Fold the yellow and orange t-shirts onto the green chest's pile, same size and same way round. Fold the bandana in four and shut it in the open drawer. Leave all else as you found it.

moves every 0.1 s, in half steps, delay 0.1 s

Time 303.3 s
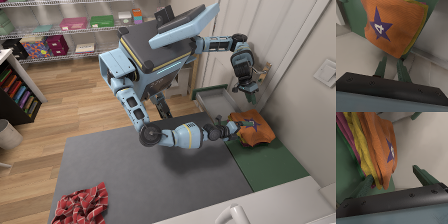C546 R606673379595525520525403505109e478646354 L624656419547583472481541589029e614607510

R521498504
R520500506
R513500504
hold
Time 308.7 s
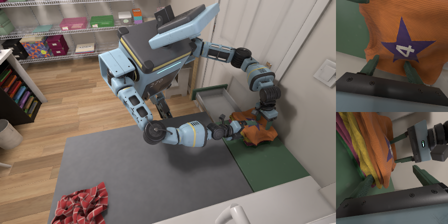C546 R610672380595525520525403505110e483643356 L638676395523597491480514597070e610615475

L500510500
L500512500
L500514500
L500514500
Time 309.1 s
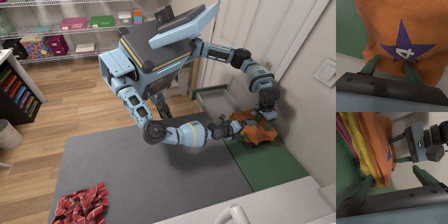C546 R610672380595525520525403505110e483643356 L638679395523597491480514597070e610617475

L500512500
L500500500
hold
hold
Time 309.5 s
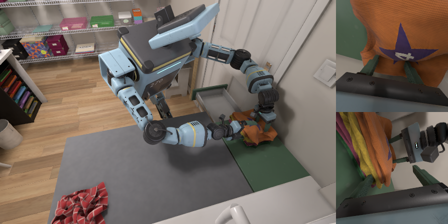C546 R610672380595525520525403505110e483643356 L638680395523597491480514597070e610617474

hold
L500500500
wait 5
L500502500
L500506500
L500510500
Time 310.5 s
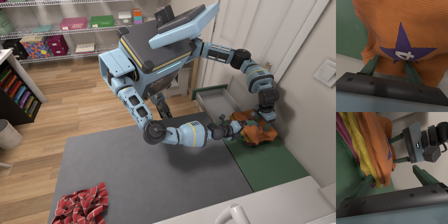C546 R610672380595525520525403505110e483643356 L638680395523597491480514597070e610617474

L500510500
L500510500
L500500500
hold
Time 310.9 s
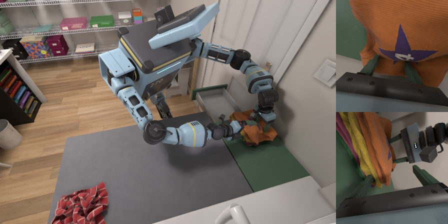C546 R610672380595525520525403505110e483643356 L638681395523597491480514597069e610617474

hold
hold
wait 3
L496502499
L492502497499500501500
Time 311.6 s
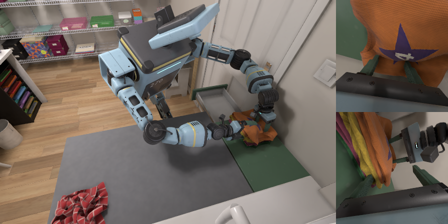C546 R610672380595525520525403505110e483643356 L637681395523597491480514597070e610617474

L489502497
L489502497
L487502496
L487500496
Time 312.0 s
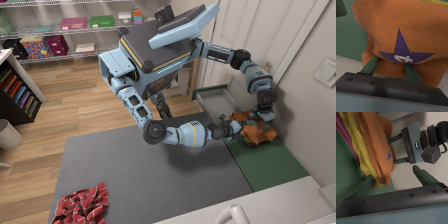C546 R610672380595525520525403505110e483643356 L635681394522597491479514597070e610617474

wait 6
L500502500
hold
hold
L504502501
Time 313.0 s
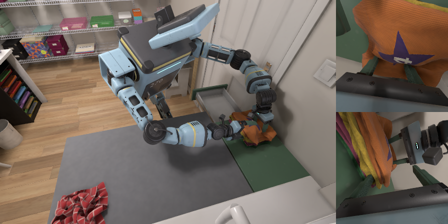C546 R610672380595525520525403505110e483643356 L634681394522597490480514597070e610618474

L510502501500498500500
L513500501
L513500501
L514500503
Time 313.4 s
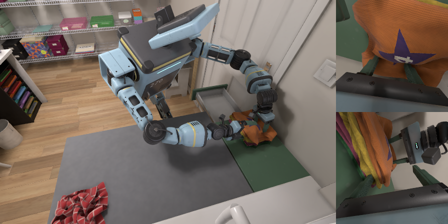C546 R610672380595525520525403505110e483643356 L636681394522597491479514597070e610618474

L514502503
hold
hold
hold
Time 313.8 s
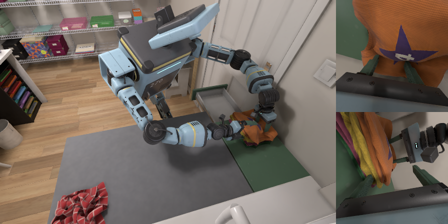C546 R610672380595525520525403505110e483643356 L638681395522597491479514597070e610618474

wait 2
R492500497 L501494501
R480498494 L501486501
R476498493 L500480500
R476498496 L499478499500502500497
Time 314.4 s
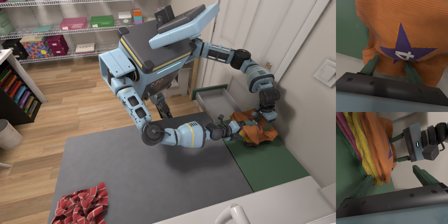C546 R607672379595525520525403505110e480645354 L638678395522597491479514597070e610617475

R476500496 L500478500
R477498494 L499478501500500500496
R477500494 L499476501
R477500497 L499476499
